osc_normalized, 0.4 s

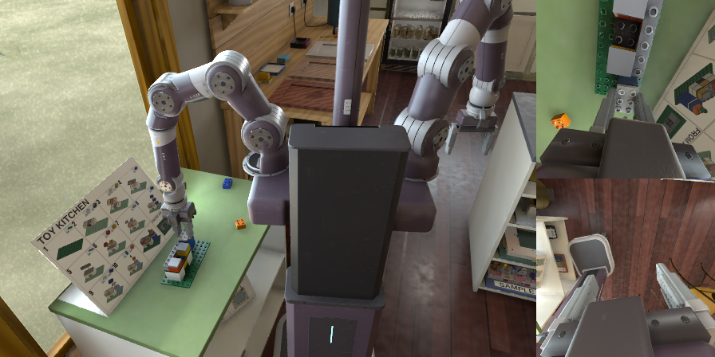R 261 -399 304, 0 0 -100, 0 -100 0, 94. L 67 477 79, 0 -1 -100, 10 100 -1, 30. Base. Camera -762 56 945, 79 13 -60, 12 -99 -5

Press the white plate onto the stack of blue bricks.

[0.001, 0.003, 0.001, -0.003, 0.000, 0.000, -1.00, 0.002, 0.009, 0.021, -0.003, 0.000, 0.000, 0.56, 0.000, 0.000, 0.000]
